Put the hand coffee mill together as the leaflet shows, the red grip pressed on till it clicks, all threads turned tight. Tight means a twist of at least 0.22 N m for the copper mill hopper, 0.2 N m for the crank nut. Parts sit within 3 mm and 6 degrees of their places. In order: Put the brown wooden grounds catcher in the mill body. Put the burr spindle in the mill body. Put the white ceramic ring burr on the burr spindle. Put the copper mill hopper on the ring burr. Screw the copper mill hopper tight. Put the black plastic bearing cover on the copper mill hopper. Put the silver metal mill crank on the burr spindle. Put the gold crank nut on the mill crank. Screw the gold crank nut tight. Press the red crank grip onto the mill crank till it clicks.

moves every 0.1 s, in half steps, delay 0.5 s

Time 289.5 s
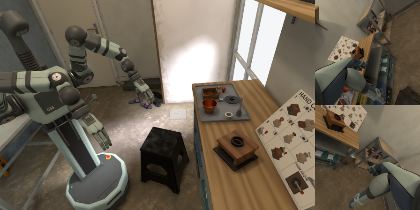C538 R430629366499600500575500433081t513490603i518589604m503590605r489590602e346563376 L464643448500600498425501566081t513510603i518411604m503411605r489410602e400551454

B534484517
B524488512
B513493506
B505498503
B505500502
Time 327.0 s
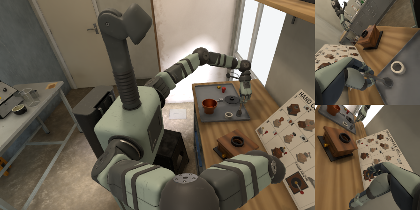C538 R574655331500600500577500564081t513490603i518589604m503590605r489590602e502576279 L604668456500600500505500600005t513472604i520454605m505455605r492467553e542597466

Lt501489497i498506498r500499498
hold
L496492498r500499498
L496482498t501488496i498507497
L496470498r500499499
L495460496
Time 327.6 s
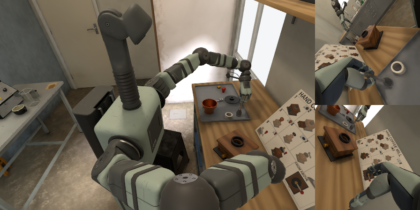C538 R574655331500600500577500564081t513490603i518589604m503590605r489590602e502576279 L604668456500600500505500600004t513472604i520454605m506455605r492466549e542597466

L492452489t502487496i498508497r500499499
L486448475t502486495i498510496m499505497
L480446455m499503499
L470450435t504487495i498512495m500501500
L462454418t505487496
L459456410t505488496m500502498e473428468
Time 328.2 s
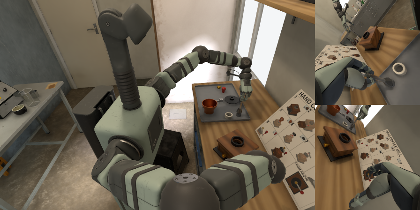C538 R574655331500600500577500564081t513490603i518589604m503590605r489590602e502576279 L604662456500600500505500600003t512471604i520453606m505457604r492465547e541592466

L459458410e471436469
L459462410e476446465
L459468410
L460476408t506488496i495512495m500502500
L458482406
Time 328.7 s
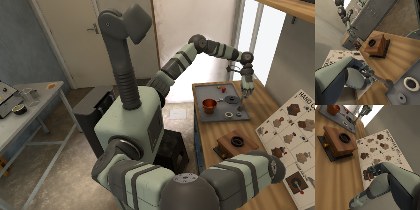C538 R574655331500600500577500564081t513490603i518589604m503590605r489590602e502576279 L597649441500600500505500600000t510469603i522453606m505459603r492464547e535573460

L456486403
L455488401
L456488400499500498500
L462490411t506488496
L469496433
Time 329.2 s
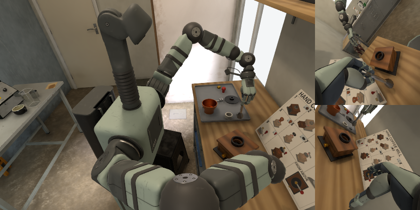C538 R574655331500600500577500564081t513490603i518589604m503590605r489590602e502576279 L588642419500600500505500600000t510469604i522453606m505460602r492464547e530562452

L478502459
L490506480
L495508494
L497510500
L497508500
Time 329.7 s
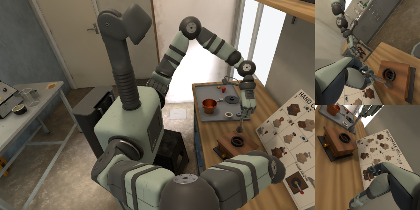C538 R574655331500600500577500564081t513490603i518589604m503590605r489590602e502576279 L576639391500600500505500600000t512470604i519452606m505461603r492464547e526554439

L497504500
hold
hold
hold
hold
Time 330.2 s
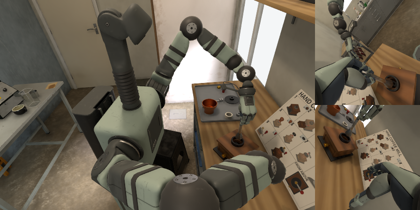C538 R574655331500600500577500564081t513490603i518589604m503590605r489590602e502576279 L575642387500600500505500600001t512470604i519452606m505461602r492464547e527554437

hold
hold
L498498501
hold
L498498501
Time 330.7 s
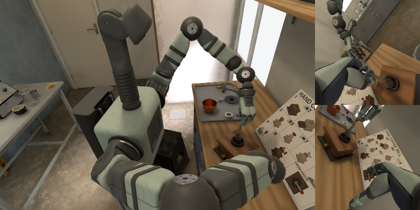C538 R574655331500600500577500564081t513490603i518589604m503590605r489590602e502576279 L575642387500600500505500600001t512470604i519452606m505461602r492464547e527554437

hold
hold
L498500501497500502500
L500502503494500505500
L501508502492500506500
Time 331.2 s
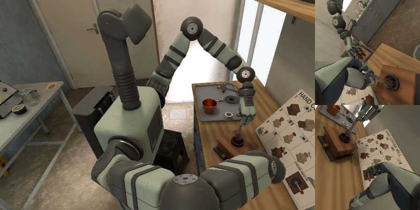C538 R574655331500600500577500564081t513490603i518589604m503590605r489590602e502576279 L575642387500600500505500600001t512470604i519452606m505461602r492464547e527554438

L501514502494500505500
L498518501
L497520500
L496518498
L496514498
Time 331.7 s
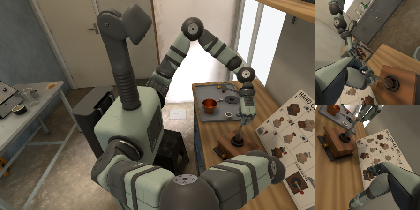C538 R574655331500600500577500564081t513490603i518589604m503590605r489590602e502576279 L575643388498600497505504600001t512470604i519452606m505461602r492464547e529556440

hold
hold
Lt504488496i498514494
hold
hold
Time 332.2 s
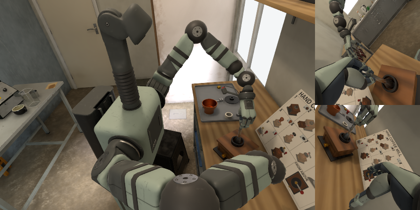C538 R574655331500600500577500564081t513490603i518589604m503590605r489590602e502575279 L575648387496600495505506600001t512470604i519452606m505461602r492464547e532559440

L497498500501500502500
L497500500
L497504500
L497506500
L497508500
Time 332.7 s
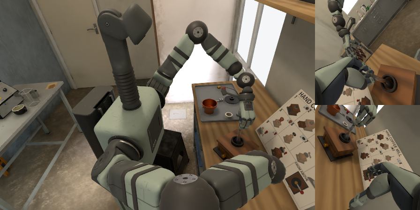C538 R574655331500600500577500564081t513490603i518589604m503590605r489590602e502575279 L575649387496600495505506600000t512470604i520453606m505461602r492464547e532559440

L498510501
L498510501
L497508500
L497508500
L497510500
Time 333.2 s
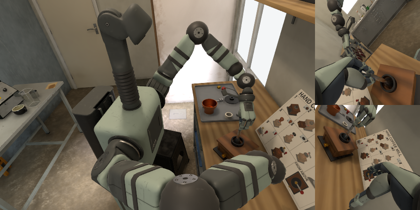C538 R574655331500600500577500564081t513490603i518589604m503590605r489590602e502575279 L575650387496600495505505600000t512470604i521453606m505461602r492464547e533560439

L497506500
L497502500
L497498500
hold
hold
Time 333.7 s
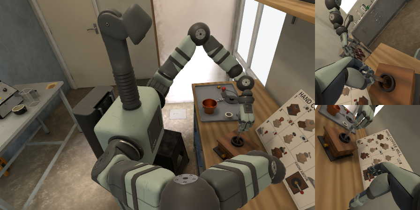C538 R574655331500600500577500564081t513490603i518589604m503590605r489590602e502575279 L575653388495600495505505600000t512470604i521453606m505461602r492464547e535561439

hold
hold
Lt506488496i496514494
Lt503494499i498507498
Lt499500500i501500500
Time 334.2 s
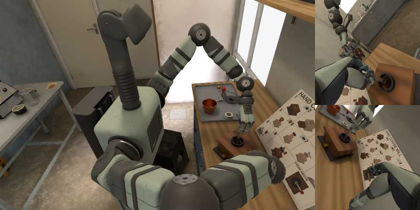C538 R574655331500600500577500564081t513490603i518589604m503590605r489590602e502576279 L575653387495600495505505600000t512470604i521453606m505461602r492464547e535561439

Lt499500500i501500500m500499500
L497500502t500500499i500500499
Lt501501499i500499499m500498500
Lm500498501
L497494500t501505500i500495500m500494501
L497488500t501508501i500491500m500486502r500501504
L498480501t500511501i499489500m500483502r500501505
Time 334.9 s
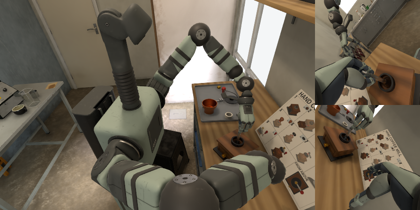C538 R574655331500600500577500564081t513490603i518589604m503590605r489590602e502576279 L575653387496600495505505600002t511471605i521451606m505461602r492464547e535561439

L500472500m500485502r500500506
L500466500t500504500i499496500r500501505
L498464501i500499500r500501504
L498472501t500499500
hold
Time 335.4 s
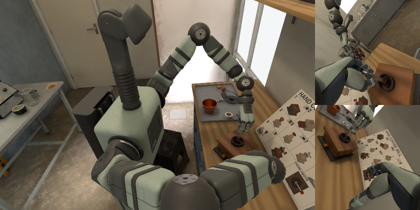C538 R574655331500600500577500564081t513490603i518589604m503590605r489590602e502576279 L575652388495600495505505600012t512475604i521447606m505455603r492465547e534560439

hold
hold
hold
hold
Lt500503501i499496501m500503498
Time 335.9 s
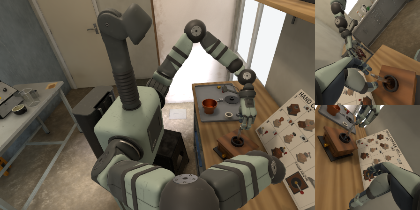C538 R574655331500600500577500564081t513490603i518589604m503590605r489590602e502576279 L576644388496600495505505600030t512482605i520439606m505440605r492466555e530557440

Lt500512501i497487501m499514489
Lt500521500i496478500m500523473
Lt500524498i495477498m500519465
Lt500519498i495484497m501509470
Lm501502483
hold
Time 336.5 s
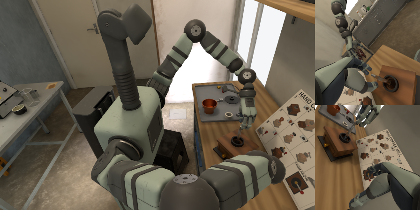C538 R574655331500600500577500564081t513490603i518589604m503590605r489590602e502576279 L576644388495600495505505600033t512485605i519434606m504445602r492466555e530558440

Lm500500497
L500500503500498500500t500493501i499502500
L508506517500492503500t500490501i499505501
L519514531500486507500t500490501i500508501
L532524551500478510500t500493501i500508501
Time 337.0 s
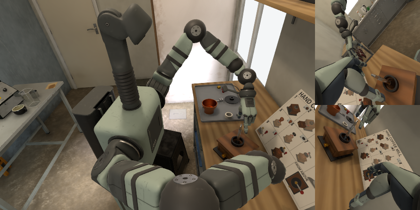C538 R574655331500600500577500564081t513490603i518589604m503590605r489590602e502576279 L576644388495600495505505600060t512510603i513411604m505464564r492466555e530558440

L541532570501470512500t500496500i500507500
L551540587499464516500t500497500i500502500
L557546598499458518500t500493500i500506501m500500499r500500499
L553548603499458518500t500499500i500502500m501500500r500500501
L542544601496458518500
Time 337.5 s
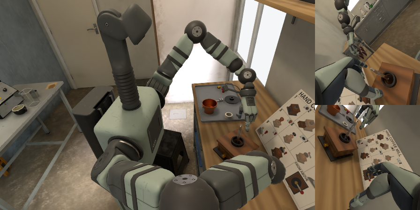C538 R574655331500600500577500564081t513490603i518589604m503590605r489590602e502576279 L580647394491599494495505600046t512500604i512419605m505463562r492466555e533561444

L526544603495458516500m500500501r500500501
L513544606494458515500
L501544610494458515500
L493546616492458516500
L489546617488458514500
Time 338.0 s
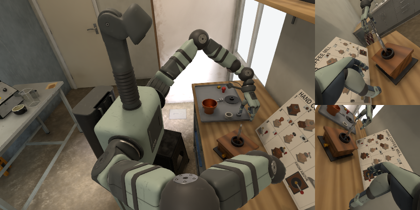C538 R574655331500600500577500564081t513490603i518589604m503590605r489590602e502576279 L594659420478597487458503591039t512495604i512425605m506463562r492466556e538575457

L485546609490460513500
L487540575492470509500
L487532535495482504500
L490524507498492501500
L491520494
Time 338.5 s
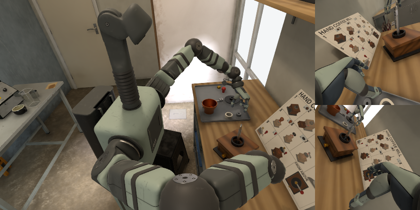C538 R574655331500600500577500564081t513490603i518589604m503590605r489590602e502576279 L595672450473591469426501568040t512497604i512424605m505463563r492466556e532590475

L491518492
L491516492
L492508493
hold
hold
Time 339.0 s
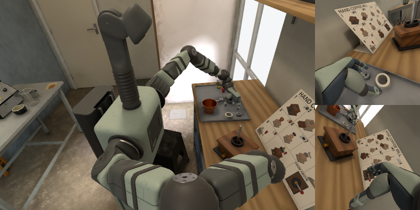C538 R574655331500600500577500564081t513490603i518589604m503590605r489590602e502576279 L593681460474588460416500555040t512497604i512424605m505463563r492466556e529598480

hold
L499498498
hold
hold
hold
L491502494
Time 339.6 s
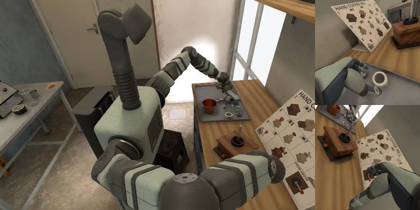C538 R574655331500600500577500564081t513490603i518589604m503590605r489590602e502576279 L591684459474588461417500555040t512497604i512424605m505463563r492466556e529599480

L486506491
L484512489
L487516490
L489520488
L490518490
L493514490
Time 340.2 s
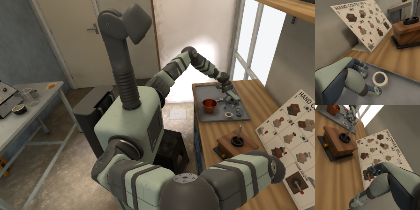C538 R574655331500600500577500564081t513490603i518589604m503590605r489590602e502576279 L591684459474588461417500555040t512497604i512424605m505463563r492466556e530599480

L494508492
L495504496
hold
hold
hold
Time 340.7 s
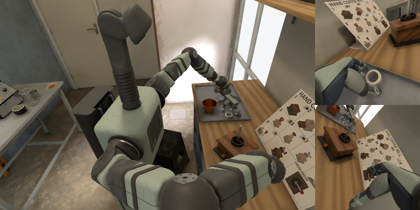C538 R574655331500600500577500564081t513490603i518589604m503590605r489590602e502576279 L589690456474588461417500555040t512497604i512424605m505463563r492466556e530601480

Lt500496500i500505500
Lt500493500i500508500
Lt500490500i500511500
Lt500489500i500506500
Li500505500
Lt500502500i500501500
Lt501499500i501507500m500500499r500500499
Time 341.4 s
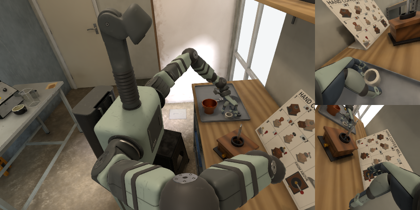C538 R574655331500600500577500564081t513490603i518589604m503590605r489590602e502576279 L588691456474588461417500555038t512495604i512427605m505463563r492466556e530601480

Lt501494499i501511499m500500497r500500497
Lt501490499i501511499
Lt501489499m500500497
Lt500487498i501512498m500500497r500500498
Lr500500498
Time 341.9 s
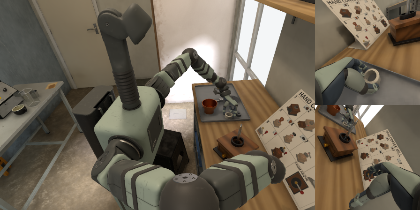C538 R574655331500600500577500564081t513490603i518589604m503590605r489590602e502576279 L588691456474588461417500555027t512488605i512433605m505463563r492466556e530601480

Lm500500497r500500498
hold
Lt501487498m500500498r500500498
Lm500500498r500500498
hold
Lt501488498m500500498r500499498
hold
L498490497
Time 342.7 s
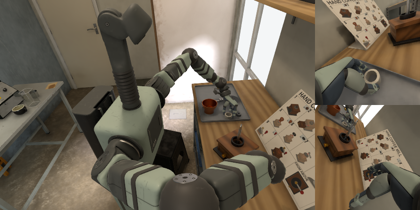C538 R574655331500600500577500564081t513490603i518589604m503590605r489590602e502576279 L588691456474588461417500555025t512487604i512436605m505463556r492466551e530601480

L496480498
L496470498m500499499r500499499
L496464495
L495456481
L491450462e490454493
L485442438e489442486
L481432416e489430476
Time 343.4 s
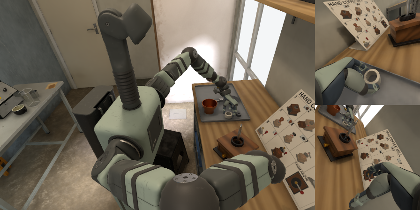C538 R574655331500600500577500564081t513490603i518589604m503590605r489590602e502576279 L588688456474588461417500555025t512487604i512436605m505463553r492465548e530599480

L478426401e489424466
L477424397e488428464
L478424396e485436464
L479424397500500500500e485440461
L478426399e484444459
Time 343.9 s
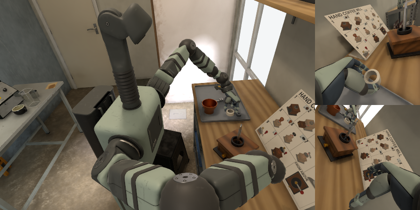C538 R574655331500600500577500564081t513490603i518589604m503590605r489590602e502576279 L586676446474588461417500555026t512487604i512436605m505462553r492464547e527588478

L478426399e486448458
L477426397500500500500e486452455
L478426396e485454451
L481440409e490464454
L484464429e499478463
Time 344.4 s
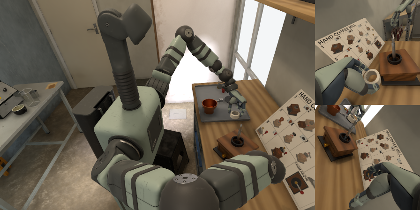C538 R574655331500600500577500564081t513490603i518589604m503590605r489590602e502576279 L580654416474588461416500555026t512487604i512436605m505462553r492464547e522566467

L489502456e516496475
L494546479e539516485
L497574492e554532492
L499586498e559544495
L497578500e553544497
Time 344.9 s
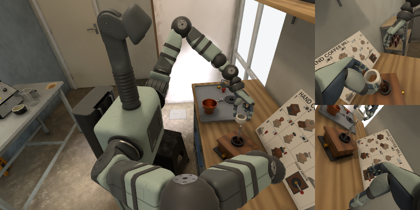C538 R574655331500600500577500564081t513490603i518589604m503590605r489590602e502576279 L576638392474589461416500555026t512487604i512436605m505462553r492464547e519556457

L496560501
L496542501
L497528500
L497518500
L497506500500498500500
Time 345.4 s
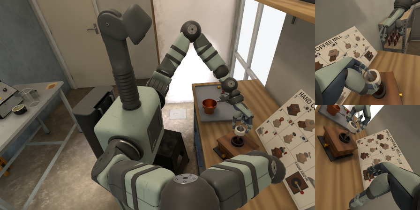C538 R574655331500600500577500564081t513490603i518589604m503590605r489590602e502576279 L575654388474588461416499555026t512487604i512436605m505462553r492464547e528561453

hold
L497498500
hold
hold
hold
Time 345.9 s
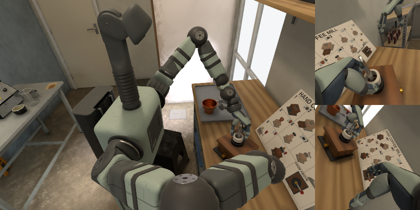C538 R574655331500600500577500564081t513490603i518589604m503590605r489590602e502575279 L575664388474588461416500555026t512487604i512436605m505462553r492464547e535568452

L498498501
L500500503497500500500
L500504503
L498508501
L499508498
L499508498
L497508500
L497508500
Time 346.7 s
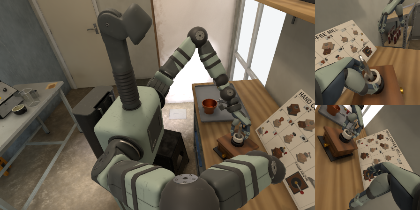C538 R574655331500600500577500564081t513490603i518589604m503590605r489590602e502576279 L575664388474588460416500554026t512487604i512436605m505462553r492464547e536569453

L497508500
L498508501
L498506501
L497498500
hold
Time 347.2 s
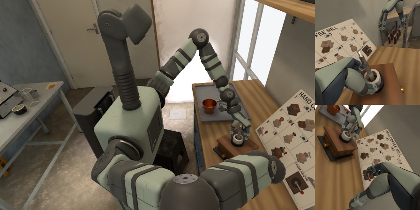C538 R574655331500600500577500564081t513490603i518589604m503590605r489590602e502576279 L575667388474588460416500554026t512487604i512436605m505462553r492464547e537571453

hold
hold
hold
hold
hold
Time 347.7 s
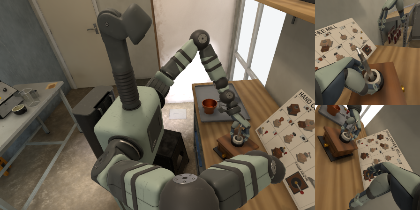C538 R574655331500600500577500564081t513490603i518589604m503590605r489590602e502576279 L575668388475588459416501554026t512487604i512436605m505462553r492464547e538571453

L497498500500502500500t501494499i501505499
Lt500501500i500499500
hold
Lt500501500
Lt500501500i500499500
Lt500501500
L500492503t500505500i500494500m500500501r500500501
L502486506t500508500i500491500m500501504r500501504
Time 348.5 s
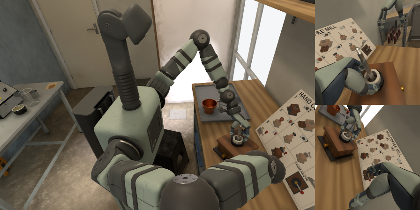C538 R574655331500600500577500564081t513490603i518589604m503590605r489590602e502576279 L575668388474588460417500555027t512488604i512435605m505462553r492464547e538571453

L504478509t500506500m500502506
L506472511m500501506r500501505
L505470514m500500505r500501504
L505472514m500500504r500501504
L503482508m500500503
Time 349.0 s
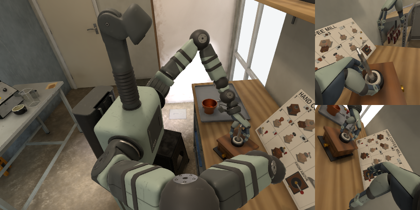C538 R574655331500600500577500564081t513490603i518589604m503590605r489590602e502576279 L576667389474588460416501555033t512492604i512431605m505462553r492464547e537571453

hold
hold
hold
Li500498500m500500501
Lt500509500i501489497m499497510r500500505
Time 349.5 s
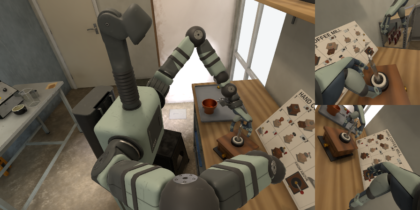C538 R574655331500600500577500564081t513490603i518589604m503590605r489590602e502576279 L578660392474588460416501555040t512497604i512425605m505464561r492466554e533567455

Lt500521496i503476492m498477530r499492525
Lt500529489i505470487m498445533r497460541
Lt499525486i505475487m499432518r498436532
Lt500516488i503486491m500449501r499435510
Lm500474494
Lt501503497m500489495
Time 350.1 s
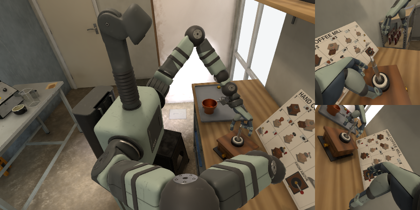C538 R574655331500600500577500564081t513490603i518589604m503590605r489590602e502576279 L578660392474588460416500555055t512505604i513415603m504460575r491467563e533567455

Lr500490495
L496498508502498499500t501497503i500505504m500504503r500501502
L492498526503496498500t500496504i500506505r500502503
L486500548506494495500
L482502569510492493500t500496503i500505504m500504504r500503503
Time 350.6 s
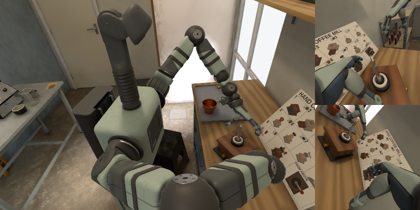C538 R574655331500600500577500564081t513490603i518589604m503590605r489590602e502576279 L578660392474588460416500555081t512531590i518390590m503392593r489396591e533567455

L480504589514488492500
L477506605518486491500i500503502m500502502
L476508614520486490500t500497502e462470499
L475508615520486490500t500499500i500502501m500502500e483462465
L475506615520486493500t500496502i500504502m500503501e503468448
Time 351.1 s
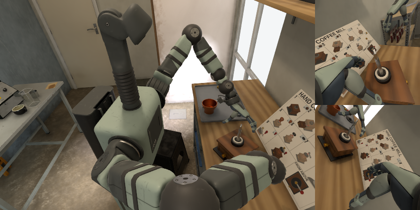C538 R574655331500600500577500564081t513490603i518589604m503590605r489590602e502576279 L576661401479590463414501551081t513527594i518396595m503396596r490396593e528565459

L476506617521484494500t500499501i501500500m500500499e518480448
L477508618522484493500t500498501i500501500m500501500e530496454
L477508618521486491500t500501500i500498499m500499500e532508473
L475508615520486493500m500499500e515512503
L477508611519486495500e504512522
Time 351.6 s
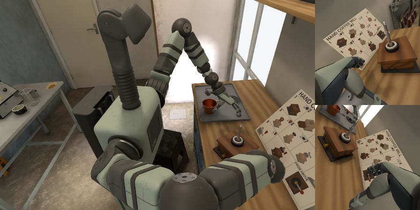C538 R574655331500600500577500564081t513490603i518589604m503590605r489590602e502576279 L570663432491597476408501540081t513523596i518400598m503399598r490397595e520557457

L481512590516488495500e513520517
L485518557510492497500e523524510
L492522526507496500500
L496524508
L497522502
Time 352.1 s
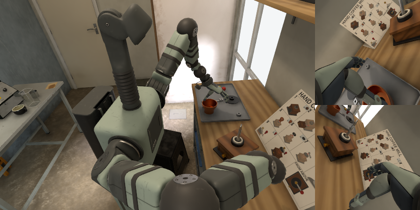C538 R574655331500600500577500564081t513490603i518589604m503590605r489590602e502576279 L565666464499600494404500527081t513522597i518399597m503399598r490397595e524558454

L496520501
L497514500
hold
hold
hold
